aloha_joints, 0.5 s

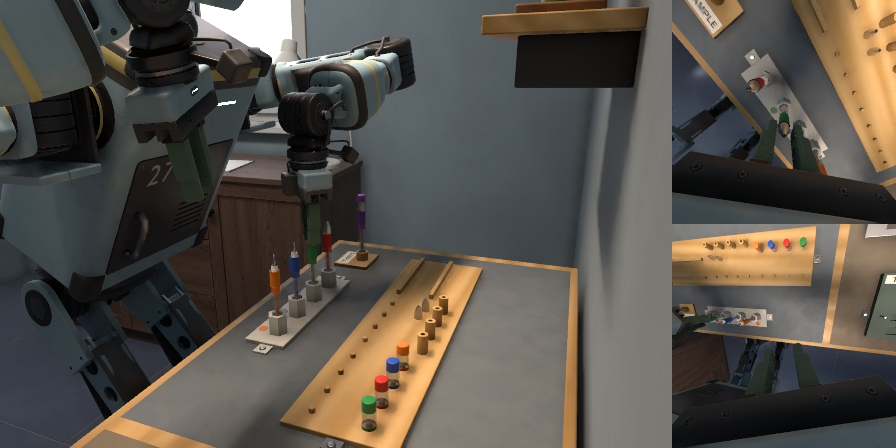R joints 119 73 -63 130 -65 98 -132, 357 -278 283, 0 25 -97, 24 -94 -24, 26. L joints 128 18 -103 124 92 -77 148, 343 29 123, 0 0 -100, 69 -73 0, 20. Torso joints 389. Base. Camera 742 -757 414, -39 87 -30, 92 40 -2
[2.237, 0.308, -1.800, 2.157, 1.614, -1.336, 2.580, 0.19, 2.074, 1.269, -1.102, 2.261, -1.127, 1.714, -2.304, 0.24, 0.389, 0.000, 0.000, 0.000]

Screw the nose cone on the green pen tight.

[2.246, 0.308, -1.797, 2.160, 1.621, -1.338, 2.747, 0.19, 2.082, 1.268, -1.098, 2.259, -1.120, 1.719, -2.300, 0.24, 0.387, 0.000, 0.000, 0.000]
